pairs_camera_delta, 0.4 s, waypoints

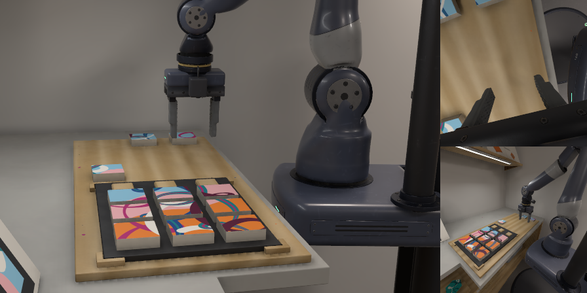R -53 -31 1183, -3 95 30, 97 -4 23, 67. Camera 338, 2 -97 -25

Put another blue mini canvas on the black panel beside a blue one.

position x=-31 y=-21 z=+158 rotation rx=-3.7 ry=+0.5 rz=-0.4
